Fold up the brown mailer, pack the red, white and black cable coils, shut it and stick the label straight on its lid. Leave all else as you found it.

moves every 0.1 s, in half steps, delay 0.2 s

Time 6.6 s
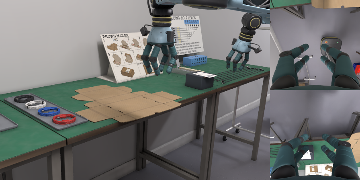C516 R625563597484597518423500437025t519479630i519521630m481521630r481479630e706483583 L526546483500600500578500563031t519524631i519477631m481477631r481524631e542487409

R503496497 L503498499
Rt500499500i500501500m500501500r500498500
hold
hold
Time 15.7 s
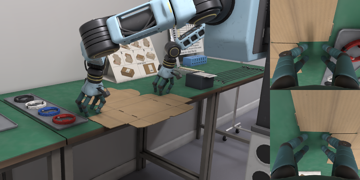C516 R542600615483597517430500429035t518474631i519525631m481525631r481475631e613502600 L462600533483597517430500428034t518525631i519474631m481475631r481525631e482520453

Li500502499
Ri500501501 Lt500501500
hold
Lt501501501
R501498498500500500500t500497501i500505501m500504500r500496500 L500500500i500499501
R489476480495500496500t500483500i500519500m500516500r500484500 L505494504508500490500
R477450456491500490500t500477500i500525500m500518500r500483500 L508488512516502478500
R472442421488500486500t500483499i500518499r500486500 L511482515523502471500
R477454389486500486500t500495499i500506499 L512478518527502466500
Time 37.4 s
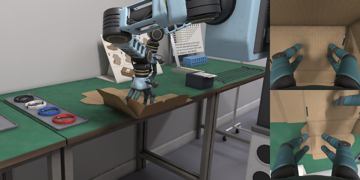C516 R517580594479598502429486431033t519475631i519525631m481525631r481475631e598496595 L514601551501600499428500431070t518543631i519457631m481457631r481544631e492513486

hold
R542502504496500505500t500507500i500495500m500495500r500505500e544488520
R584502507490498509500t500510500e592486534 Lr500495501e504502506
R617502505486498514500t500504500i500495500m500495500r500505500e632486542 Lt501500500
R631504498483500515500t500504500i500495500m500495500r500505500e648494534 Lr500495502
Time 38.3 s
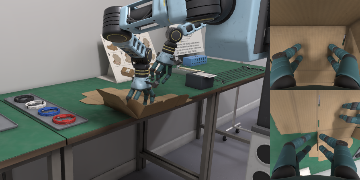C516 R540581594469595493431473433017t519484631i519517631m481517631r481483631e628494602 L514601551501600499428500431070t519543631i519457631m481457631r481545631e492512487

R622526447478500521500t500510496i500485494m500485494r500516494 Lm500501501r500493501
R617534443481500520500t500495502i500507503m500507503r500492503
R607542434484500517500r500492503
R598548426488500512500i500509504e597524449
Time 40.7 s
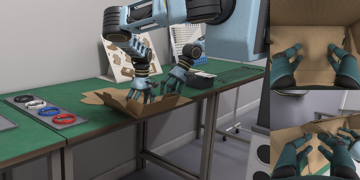C516 R543592566452585478438450439013t519485631i519515631m481515631r481485631e631507601 L514601551500600499428499431070t519543631i519457631m481456631r481544631e492512487

R517496537
R537488574498500499500t500493500i500509500m500507500r500493500 Lm500503501
R569484574494498500500t500489500i500513499m500510500r500489500
R597488553487494501500
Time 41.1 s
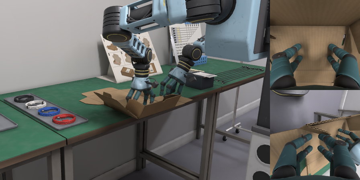C516 R544592568452585478438450439015t519485631i519517631m481515631r481485631e634505601 L514601551501600499428500431070t519543631i519457631m481456631r481543631e492512487

R615492537482492501500i500504500r500494500 Lm500504501
R614496532482492501500
R581498523i500498500 Lm500504501r500489501
R544500514493496501500i500498500
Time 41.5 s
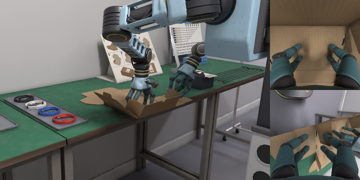C516 R559590577453583471440446441036t519475631i519527631m481524631r481475631e651502597 L514601551501600499428500431070t519543631i519457631m481456631r481543631e492512486

R517500505 Lm500504501
Lm500504501
hold
Lr500488501
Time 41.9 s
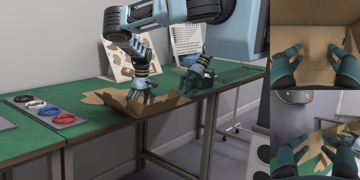C516 R568589580453582467442443442035t519475631i519525631m481525631r481475631e656502595 L514601551501600499428500431070t519543631i519457631m481456631r481544631e492512486

Lm500505501
R514504514
R541510541498500499500
R561526558
R562552560
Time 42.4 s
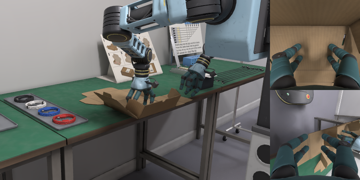C516 R569590581453582467442443442034t519475631i519525631m481525631r481475631e658502594 L514601551501600499428500431070t519543631i519457631m481456631r481544631e492512487

R537568535
R496570498 Lr500487500
R471530475
R467468471
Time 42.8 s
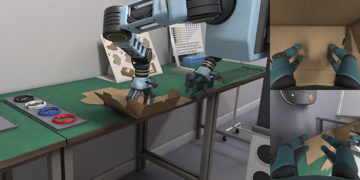C516 R577597588453581466442442443034t519475631i519525631m481525631r481475631e658504594 L514601551501600499428500431070t519543631i519457631m481457631r481544631e492512486

R465414470503500499500r500505500
R465386470507500494500r500505500
R458380461512500488500r500504500e508462501
R445388449517500481500r500504499e479464515
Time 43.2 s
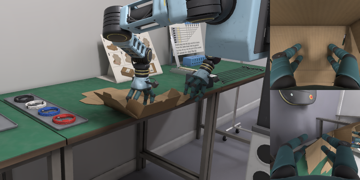C516 R573592584453582467441443442034t519475631i519525631m481525631r481473631e660502594 L514601551501600499428500431070t519543631i519457631m481457631r481543631e492512486

R431400437523500475500r500504499e438470530
R420416426527500472500e395468543 Lm500505501
R411434417532500470500e350470548
R404454413532500470500e312464536
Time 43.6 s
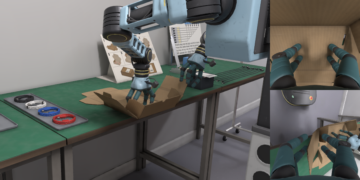C516 R563574574464590476435458437034t519474631i519525631m481525631r481475631e652496597 L514601551501600499428500431070t519543631i519457631m481457631r481543631e492512486

R403476410531500472500
R405494411528500475500r500503500
R420506421522500479500
R441512439517500485500
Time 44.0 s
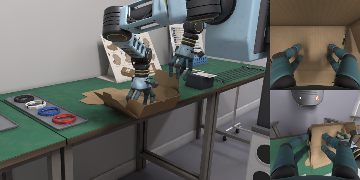C516 R548568561480598493430481431034t519474631i519525631m481525631r481475631e621492602 L514601551501600499428500431070t519543631i519457631m481456631r481543631e492512487

R478504476507500494500 Lm500506501r500489501
R523490523496500505500
R563482561489500511500
R588482586486500514500r500503499 Lm500507500r500490501
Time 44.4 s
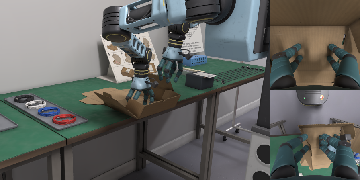C516 R542569554487599499429490430034t519474631i519525631m481525631r481475631e609491599 L514601551501600499427500431070t519543631i519457631m481456631r481542631e492512487

R593486593488500512500e673498505
R592486590
R557492582498500504500t500504500i500496500m500496500r500503500
R496506576507502505500r500502500 Lr500489500
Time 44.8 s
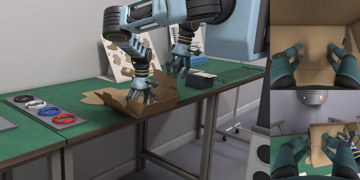C516 R555567567479598493430480431034t519474631i519525631m481525631r481477631e635491602 L514601551500600499428499431070t519543631i519457631m481457631r481543631e492512487

R441518573513502505500t500501500i500499500m500499500r500499500
R410528571517504507500t500506498i500490497m500490497r500511497
R397530570516504509500t500499500i500499500m500499500r500501500e414504508 Lm500506501
R394532568518504510500t500506499i500490497m500490497r500510497
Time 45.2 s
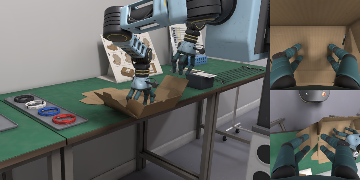C516 R555567580476597496430480431028t519477631i519522631m481522631r481478631e636492601 L514601551500600499428499431070t519543631i519457631m481457631r481543631e492512487

R392530568518504510500t500499501i500503501m500503501r500496501
R392532568520504510500 Lr500490501
R392530568519504512500t500498501r500494502
R392530568519502512500i500503501m500503501e411520485
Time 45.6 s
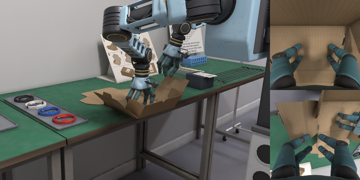C516 R538572591473596505429483431020t519481630i519517630m481517630r481484629e621494602 L514601551501600499428500431070t519543631i519457631m481457631r481543631e492512487

R410526556515502511500
R442516536
hold
hold
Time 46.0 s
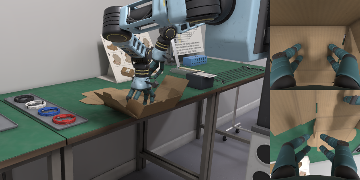C516 R522577601468594513429485431025t519479631i519521631m481521631r481479631e609497600 L514601551501600499428500431070t519543631i519457631m481457631r481543631e492512487

hold
R497502501
hold
R497506501t500504500i500495500m500496500r500505500
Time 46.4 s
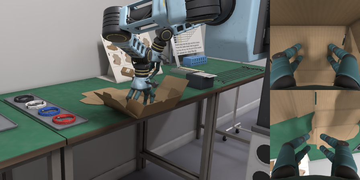C516 R520577603466593515429486431025t519479631i519521631m481521631r481479631e609497599 L514601551500600499428500431070t519543631i519457631m481457631r481543631e492512487

R493524506
R487546510t499500500i500499500m500499500r500501500
R483562515t500505498i500491497m500491497r500509497 Lr500491500
R480566516t500501500i500499500m500499500r500501500
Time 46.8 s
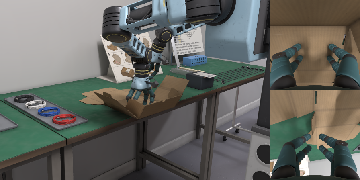C516 R519580603466593515429486431019t519482631i519517631m481518631r481483631e607499599 L514601551500600499428500431070t519543631i519457631m481457631r481543631e492512487

R486548512t500507498i500490497m500490497r500511497
R491528505t500512495i500482492m500482492r500518492 Lr500491501
Rt500498501i500502501m500502501r500498501 Lm500507501
Rt500500503i500501503m500501503r500499503
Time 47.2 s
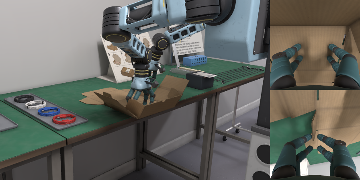C516 R517588605467593515429486431004t519489629i519508628m481509628r481492628e604504597 L514601551501600499428500431070t519543631i519457631m481457631r481543631e492512486

Rt500494503i500508504
Rm500499502r500501502
Rm500496501r500504501
Rm500495500r500505500
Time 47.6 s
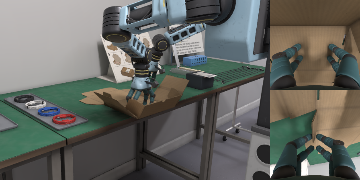C516 R517589605466593515429486431012t519485631i519513631m481510631r481491631e604504597 L514601551501600499428500431070t519543631i519457631m481457631r481543631e492512487

Rm500495500
Rt500508498i500488496m500490495r500511495
Rt500505500i500495500m500497499r500503499
Rt500504500i500496500
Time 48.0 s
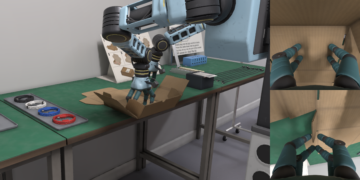C516 R517589605466593515429486431006t519487630i519509630m481506631r481494631e604504597 L514601551501600499428500431070t519543631i519457631m481457631r481543631e492512487

Rt500503501i500498502r500502500
Rt500504501i500497501m500497500
Rt500505500i500496500 Lm500506501
Rt500506497i500491495m500489495r500512494
Rt500513492i500479487m500478487r500523486
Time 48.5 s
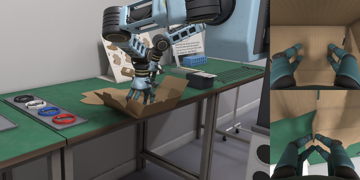C516 R517589605466593515429486431000t519491632i519507632m481507632r481494632e604504597 L514601551501600499428500431070t519543631i519457631m481457631r481543631e492512487

Rt500519488i500470479m500469478r500532478
Rt500518489m500470479
R500498500t500518490i500472481m500470479
R506490492505502498500
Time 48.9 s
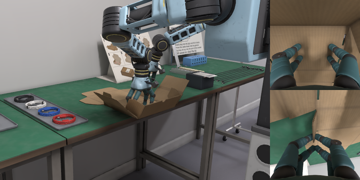C516 R517589605466593515429486431000t519492630i519505630m481505631r481495631e604504597 L514601551501600499428500431070t519543631i519457631m481457631r481543631e492512486

R513480479510502498500
R522472464522502505500
R528472453531502513500
R529476451532504516500e520482508
